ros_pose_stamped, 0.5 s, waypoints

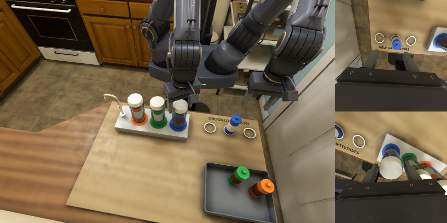R 433 -28 165, 0 0 -100, 52 -86 0, 68. L 419 222 216, 0 0 -100, 2 -100 0, 64. Base. Camera 814 -12 660, -58 -9 -81, -17 98 1
right_pose: {position: {x: 0.4331, y: -0.0281, z: 0.1652}, orientation: {x: 0.964, y: 0.268, z: -0.001, w: 0.001}}
right_gripper: {position: 0.0682}
left_pose: {position: {x: 0.4189, y: 0.2221, z: 0.2159}, orientation: {x: 1.000, y: 0.009, z: 0.000, w: 0.002}}
left_gripper: {position: 0.0639}
base: {forward: 0.0000, left: 0.0000, turn_left: 0.000}

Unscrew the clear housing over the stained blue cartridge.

right_pose: {position: {x: 0.4334, y: -0.0277, z: 0.1550}, orientation: {x: 0.964, y: 0.268, z: -0.001, w: 0.001}}
right_gripper: {position: 0.0282}
left_pose: {position: {x: 0.4187, y: 0.2222, z: 0.2159}, orientation: {x: 1.000, y: 0.009, z: 0.000, w: 0.001}}
